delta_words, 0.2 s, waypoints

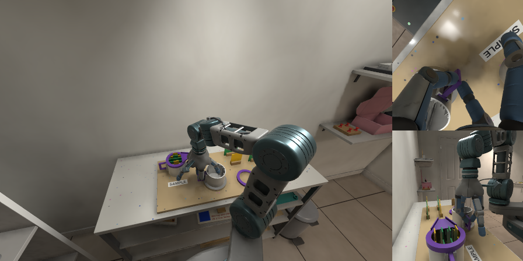R 13 570 430, 0 100 0, -21 0 98, 3, tips 0 -11 156, 97 0 155, 0 11 157, -98 0 155. Camera 1523, 0 58 81, 100 0 0

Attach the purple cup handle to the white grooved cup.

R tipaway 0 open 5t500496500i500500500m500503500r500500500
